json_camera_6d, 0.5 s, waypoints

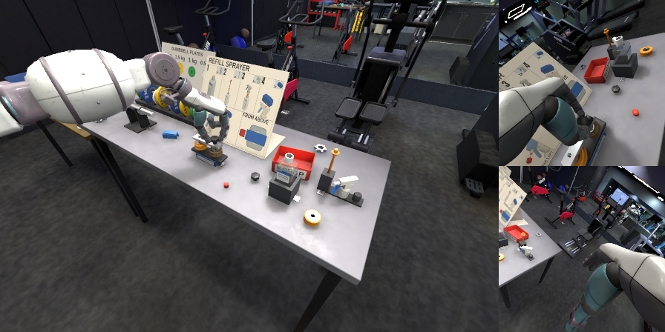R 530 -7 158, -1 74 67, 27 -64 72, 119, tips 21 -14 152, 30 130 154, 6 130 155. L -116 -97 720, 0 75 67, -93 24 -26, 10, tips 21 -35 153, 24 -77 155, 9 -54 86. Base. Head 15 42. Camera 1371, 0 -74 -67
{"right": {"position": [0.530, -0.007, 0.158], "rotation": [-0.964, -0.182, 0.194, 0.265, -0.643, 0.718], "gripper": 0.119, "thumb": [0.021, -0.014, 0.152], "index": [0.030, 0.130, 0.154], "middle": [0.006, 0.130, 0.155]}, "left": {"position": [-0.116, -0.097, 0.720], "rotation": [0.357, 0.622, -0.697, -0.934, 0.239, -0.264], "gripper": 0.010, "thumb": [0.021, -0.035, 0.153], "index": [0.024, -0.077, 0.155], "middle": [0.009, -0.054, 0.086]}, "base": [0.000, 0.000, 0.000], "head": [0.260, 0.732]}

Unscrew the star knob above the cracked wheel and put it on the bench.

{"right": {"position": [0.529, -0.007, 0.157], "rotation": [-0.964, -0.181, 0.194, 0.265, -0.643, 0.718], "gripper": 0.119, "thumb": [0.021, -0.014, 0.152], "index": [0.030, 0.130, 0.154], "middle": [0.006, 0.130, 0.155]}, "left": {"position": [-0.117, -0.098, 0.721], "rotation": [0.876, 0.323, -0.359, -0.483, 0.590, -0.647], "gripper": 0.000, "thumb": [0.024, -0.056, 0.147], "index": [0.027, -0.054, 0.147], "middle": [0.009, -0.054, 0.080]}, "base": [0.000, 0.000, 0.000], "head": [0.261, 0.732]}
